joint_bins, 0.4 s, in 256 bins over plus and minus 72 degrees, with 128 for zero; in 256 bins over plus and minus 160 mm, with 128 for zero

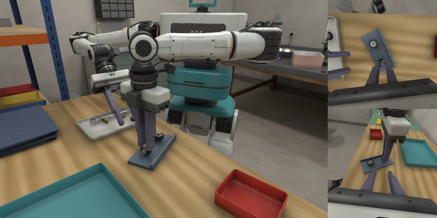R joints 68 69 -73 127 -98 43 -1, 459 -126 875, 41 62 -67, 84 -55 0, 42. L joints 93 -1 -91 59 -88 91 -139, 526 -36 848, 0 0 -100, 33 95 0, 20. Torso joints 264. Base. Camera 964 186 1175, -85 -33 -42, -36 93 0

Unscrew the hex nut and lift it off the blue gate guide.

128 128 128 128 128 128 128 84 128 128 128 129 128 128 114 18 128 128 128 128
